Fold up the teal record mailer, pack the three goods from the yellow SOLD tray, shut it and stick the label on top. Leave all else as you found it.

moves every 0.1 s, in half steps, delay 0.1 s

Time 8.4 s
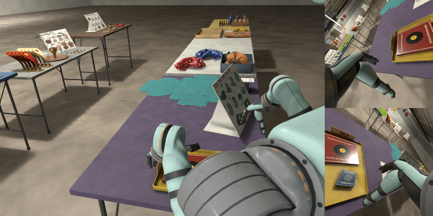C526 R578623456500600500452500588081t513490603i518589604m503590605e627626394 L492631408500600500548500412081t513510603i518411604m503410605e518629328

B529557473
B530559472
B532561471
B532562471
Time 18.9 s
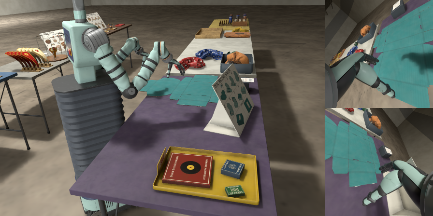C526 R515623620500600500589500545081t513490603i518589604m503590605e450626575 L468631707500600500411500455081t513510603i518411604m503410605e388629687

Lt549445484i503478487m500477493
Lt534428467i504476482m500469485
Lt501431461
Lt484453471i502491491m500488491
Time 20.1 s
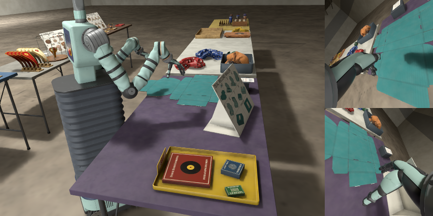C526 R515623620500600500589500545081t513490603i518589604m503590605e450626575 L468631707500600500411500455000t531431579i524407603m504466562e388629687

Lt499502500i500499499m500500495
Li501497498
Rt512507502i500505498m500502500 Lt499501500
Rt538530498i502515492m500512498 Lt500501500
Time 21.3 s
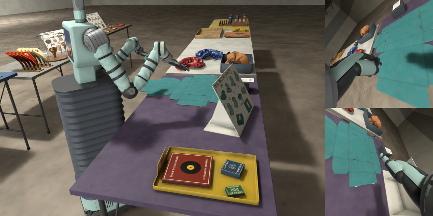C526 R515623620500600500589500545025t552585563i522617586m503627587e450626575 L468631707500600500411500455000t527434579i524411604m505466553e388629687

Rt483484513i502484511m501414469
Rt481487508i501485507m501445451 Li500497498
Rt488492503i500491503 Li500497498
Rt494498500i500495501 Li500497498
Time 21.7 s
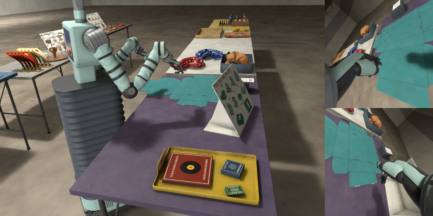C526 R515623620500600500589500545000t533570579i524595602m504534571e450626575 L468631707500600500411500455000t527434579i524411604m505466553e388629687

Rt498498500i500501499m500500494 Li500497498
R497496501t499499499i501503498m500501496 L501496503i501497498
R490494513499490502500t500500499i501504498 L520492520501508498500i501497498e514492543
R481492529497478503500t500499500 L542488543501516498500i501496498e525480592
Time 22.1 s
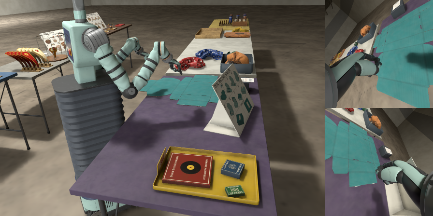C526 R515623620500600500589500545000t527567579i523589604m504533555e450626575 L469631708500600500411500455000t527434579i524411604m505466553e389629687

R476490540495472502500 L561484560499520497500e530464623
R473488545496468505500i500503498 L570480569500524496500e533448633
R472488547496464505500i500503498 L573478572500526496500i500497498e536440610
R472488547496464505500i500503498 L573478572500526496500i500497498
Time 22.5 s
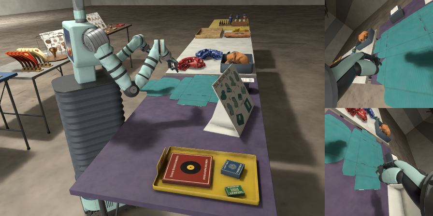C526 R509621630497600496576505565000t527566580i524589604m504534554e454625580 L483628721501600501404501471000t527434579i524411604m505466553e398618716

R475488546496466505500i501503498 L573478568501526494500i500497498
R475488546496466505500i501504498 L575478568501526494500i500497498
R474488548496466505500 L576478569501526494500i500497498
R475488550496466505500 L576478569501524494500i501497498
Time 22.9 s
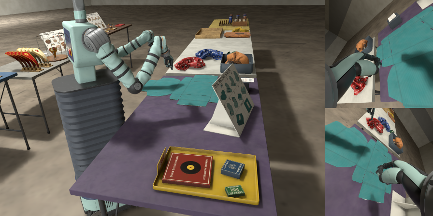C526 R505620639496600492559509581000t527566580i524589604m504534554e457623584 L498625735503600500401503487000t527434579i524411604m505466553e406608724

R477488547498468505500i500503498e534476511 L570480564501522494500i501496498
R480490539498474505500i500503498e532476508 L560482553501520494500
R488492521498484504500i500503498 L535486529502512496500
R493494506i500503498 L509490509i500497498
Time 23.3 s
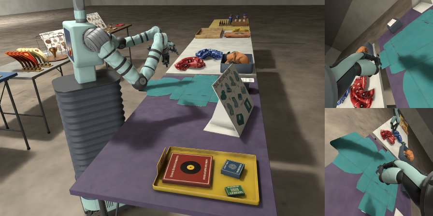C526 R500618650495599487536514592000t527566580i524589604m504534554e464617587 L515621750506600498400506505000t527434579i524411604m505466553e422585727

R496496498i501503498 L498494499i500497498
Ri501503498 Li500497498
Ri501504498 L496496498501500498500i501497498
Re525482468 Li501497498
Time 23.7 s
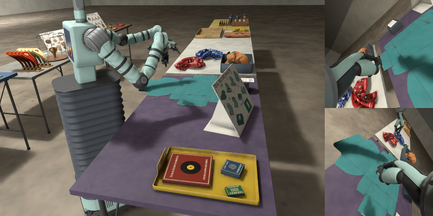C526 R499618650495599487535514593000t527566580i524589604m504534554e464617587 L515621750507600499400507506000t527434579i524411604m505466553e422585727

Re554458434 Li501497498
R499496497i500503498e562442425 Li500496498
Ri500503498e560432430
Ri500503498e556424438 L497496497
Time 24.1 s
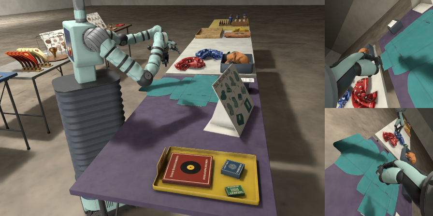C526 R500618650495599486535514592000t527566580i524589604m504534554e473610576 L516621750507600499400507506000t527434579i524411604m505466553e422585727

Ri500503498e550416446
Ri501503498e545410454 Li501497498
R498496499i501503498e540408465 Li501497498
Ri501504498e530422476 Li501497498
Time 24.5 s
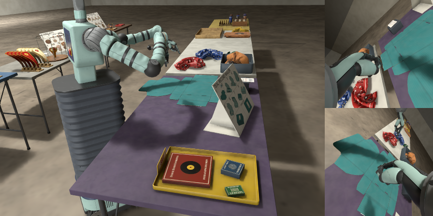C526 R500618650495599486535514592000t527566580i524589604m504534554e484591564 L516621750507600499400507506000t527434579i524411604m505466553e422585727

R499498497 Li500497498
Li500497498
Li500497498
Ri500503498 Li501497498
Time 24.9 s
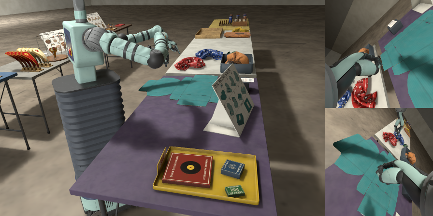C526 R500618650495599487535514592000t527566580i524589604m504534554e488582561 L516621750507600499400507506000t527434579i524411604m505466553e422585727

Ri500503498 Li501496498
R498502499i500503498e504496502 L496502498
R498512499i500503498e507498499 L496514498e505514498
R498524499i500503498e509510500 L496526498i500497498e504530500
R497536501i501503498e511524500 L498536499i500497498e505542502
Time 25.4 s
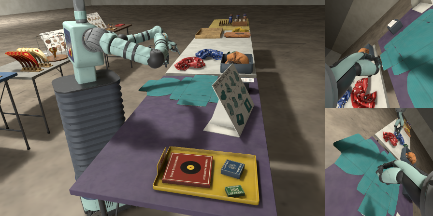C526 R500620650495599487535514592000t527566580i524589604m504534554e489582561 L516624750507600499400507506000t527434579i524411604m505466553e422589727

R499544502i501504498e511532500 L497546501i500497498e505550504
R500544500e511534500 L497544501500500500500i500497498e505552504
R498536499500500500500e511532500 L498538499i501497498e504550506
R496534498i500503498e513532501 L496536498500500500500i501497498e504550506
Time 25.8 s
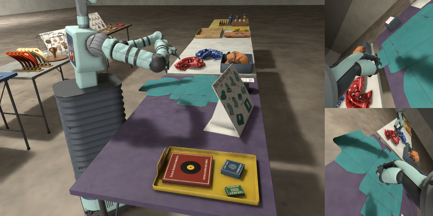C526 R500631650495599487535514592000t527566580i524589604m504534554e491589560 L516634750507600499400507506000t527434579i524411604m505466553e422601728

R496534498i500503498e512534503 L496534498i501497498e504550506
R498534499i500503498e512536503 L496534498i500496498e505550509
R498534499i500503498e514534504 L497534501e505550509
R497536501i501503498e514536504 L497536501e505552509
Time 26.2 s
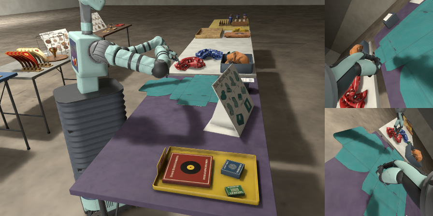C526 R500638650495599487535514592000t527566580i524589604m504534554e493595560 L516642750506600499400506506000t527434579i524411604m505466553e422610729

R497538501i501503498e514538504 L498536499e505552509
R498538499i501504498e514538504 L496536498e504552511
R498536499e514536502 L496536498e504552511
R498534499e514536502 L496534498e504552511
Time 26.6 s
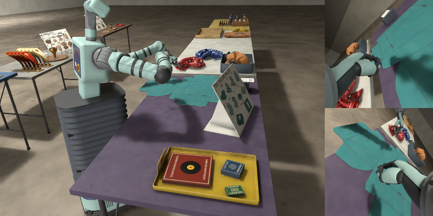C526 R500648650494599487535514592000t527566580i524589604m504534554e497604560 L516652750506600499400506506000t527434579i524411604m505466553e422626732

R496534498i500503498e514536502 L496534498i501497498e506552511
R498534499i500503498e516536503 L498532499i501497498e505550513
R498534499i500503498e516536503 L498532499i501497498e504550515
R498530499i500503498e516534503 L497528501i500497498e504550515
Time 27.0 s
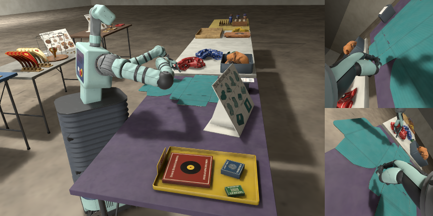C526 R500657650495599487535514592000t527566580i524589604m504534554e500612560 L516660750506600499400506506000t527434579i524411604m505466553e422638735

R498520499i501503498e518528504 L496520500i500497498e505548518
R496510498i501503498e516516503 Li500497498e505532518
R496500498i501504498e507502503 L496496498i500497498
R496494500 L496492498501500498500i501496498
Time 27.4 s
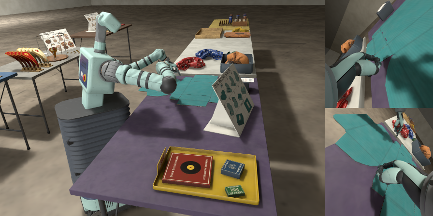C526 R500661650495599487535514592000t527566580i524589604m504534554e503615560 L516664750506600499400506506000t527434579i524411604m505466553e422646739

hold
R498500499500500500500
Ri500503498 Li500497498
R500504500i500503498 L500504500i500497498
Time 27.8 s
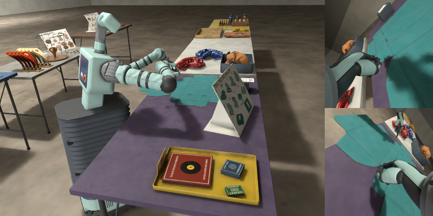C526 R500661650495599487535514592000t527566580i524589604m504534554e502615560 L515663750507600500400507506000t527434579i524411604m505466553e422645739

R498514499503500497500i500503498 L498512499i500497498
R496524498508500497500i500503498 L496520498i501497498
R495530496511500496500i500503498 L497526497i501497498
R497534497511500494500i501503498 L497530497i500497498
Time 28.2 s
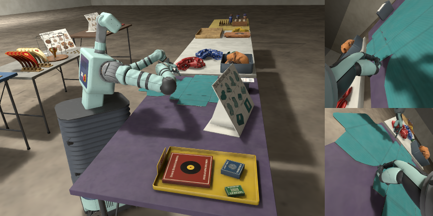C526 R500664650496599490536511593000t527566580i524589604m504534554e501618559 L515666750507600500400507506000t527434579i524411604m505466553e421646738

R497536497511500496500i501504498 L499530497i500496498
R497536497511500496500 L498530499499500502500
R496530498509500495500 L496526498
R496522498508500497500i500503498 L496518498i501497498
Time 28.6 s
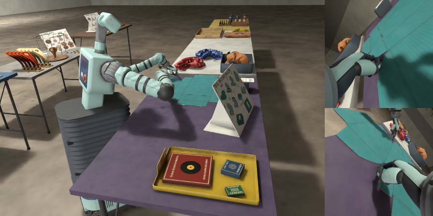C526 R500672649499600498536502593000t527566580i524589604m504534554e498624555 L516673750506600499400506506000t527434579i524411604m505466553e421648737

R498516499i500503498 L497516501i501498498
R502514501i501502498 L499516502i501499498
Ri502501498 Li502499498
Ri502501497 Li502500498
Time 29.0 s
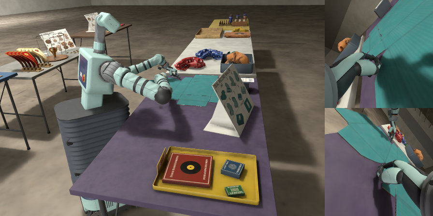C526 R499674649501600504536496593000t527566580i523592603m504534554e496627553 L515674750508600499401508506000t527434579i523407603m505466553e420649736

Li502500497
Ri502501496 Li501505499
Ri502499498 Li502501498e503492508
L501508498i501502499e496476529
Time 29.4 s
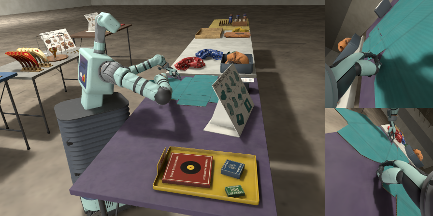C526 R499674649501600504536496593000t527566580i524594599m504534554e496627552 L515675750509600499401509506000t527434579i524406599m505466553e420649737

Ri501498501 Li501503500e491460544
Ri501498502 Li501504502e490450546
Ri500498503 Le494446543
Ri500497503 L499504502i500504503e497444536
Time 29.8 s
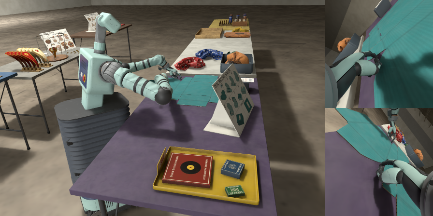C526 R499674649501600504536496593000t527566580i525594599m504534554e496627552 L516675749508600499401508506000t527434579i525405597m505466553e417643745

Li500505503e501442531
Ri500496502 Li500505503e503440528
Ri500495502 Li500505503e508442521
Li500506503e509446515
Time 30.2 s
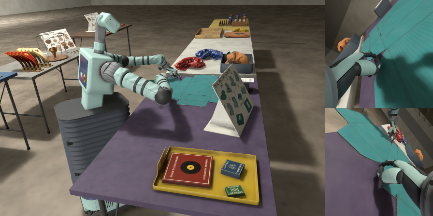C526 R499674649501600504536496593000t527566580i525595600m504534554e496627552 L516675749508600499401508506000t527434579i525405599m505466553e416630753

Ri500495503 L497508501i500506503
L497508501i499506503
Ri499494503
Li499506503
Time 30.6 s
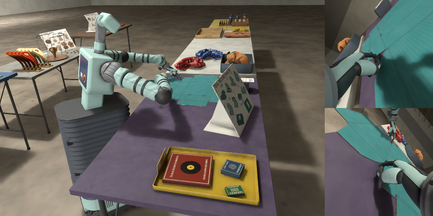C526 R499674649501600504536496593000t527566580i525594601m504534554e496627552 L515675750508600499401508506000t527434579i525405600m505466553e417623755

Ri499494502 Li498507503
R503508503496500500500i499493502 L498508495i498507504
R508508512498502499500 L498508486502502505500i498508504
R515508520500504500500i499494502 L499508478i499509504
R520508524501504498500 L500508471i501508503
